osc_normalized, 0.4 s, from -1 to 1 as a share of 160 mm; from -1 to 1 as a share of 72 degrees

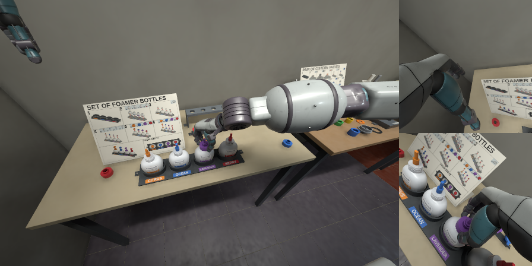R 602 -145 123, -1 0 -100, 91 41 -1, 40, tips 21 27 153, 34 87 154, 8 88 154. L 699 299 503, -1 0 -100, -85 -52 1, 119, tips 21 14 152, 30 -130 154, 6 -130 154. Base. Head -14 44. Camera 213 -21 584, 70 -18 -69, -25 -97 0

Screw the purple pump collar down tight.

[0.009, -0.001, 0.000, -0.002, 0.000, -0.531, 0.57, 0.006, 0.008, -0.006, 0.000, 0.000, 0.000, 0.000, 0.000, 0.000, 0.000, 0.000, 0.000, 0.000, 0.000, 0.000, -1.00, 0.000, 0.000, 0.000, 0.000, 0.000, 0.000, 0.000, 0.000, 0.000, 0.000, 0.000, 0.000, 0.000, 0.000]
